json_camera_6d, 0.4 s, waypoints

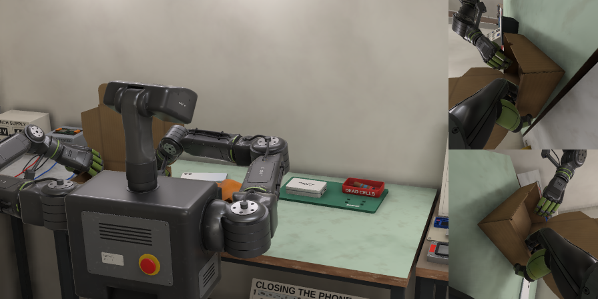R -189 98 2049, 21 61 76, -94 -8 33, 27, tips 16 24 124, 21 66 125, 4 66 125, -13 67 122, -27 67 109. L -405 79 2123, 25 45 86, -94 -8 32, 27, tips 15 -24 124, 21 -66 125, 4 -66 125, -13 -67 122, -28 -69 109. Base. Camera 1607, -3 -94 -33
{"right": {"position": [-0.189, 0.098, 2.049], "rotation": [-0.263, 0.785, -0.561, -0.941, -0.082, 0.327], "gripper": 0.027, "thumb": [0.016, 0.024, 0.124], "index": [0.021, 0.066, 0.125], "middle": [0.004, 0.066, 0.125], "ring": [-0.013, 0.067, 0.122], "little": [-0.027, 0.067, 0.109]}, "left": {"position": [-0.405, 0.079, 2.123], "rotation": [-0.212, 0.888, -0.407, -0.944, -0.079, 0.321], "gripper": 0.027, "thumb": [0.015, -0.024, 0.124], "index": [0.021, -0.066, 0.125], "middle": [0.004, -0.066, 0.125], "ring": [-0.013, -0.067, 0.122], "little": [-0.028, -0.069, 0.109]}, "base": [0.000, 0.000, 0.000]}

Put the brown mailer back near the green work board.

{"right": {"position": [-0.189, 0.102, 2.051], "rotation": [-0.260, 0.783, -0.565, -0.941, -0.075, 0.330], "gripper": 0.012, "thumb": [0.015, 0.032, 0.124], "index": [0.021, 0.057, 0.126], "middle": [0.004, 0.058, 0.125], "ring": [-0.013, 0.059, 0.122], "little": [-0.028, 0.060, 0.109]}, "left": {"position": [-0.405, 0.083, 2.124], "rotation": [-0.211, 0.887, -0.411, -0.942, -0.072, 0.328], "gripper": 0.013, "thumb": [0.015, -0.030, 0.124], "index": [0.021, -0.057, 0.126], "middle": [0.004, -0.058, 0.125], "ring": [-0.013, -0.059, 0.122], "little": [-0.028, -0.060, 0.109]}, "base": [0.000, 0.000, 0.000]}
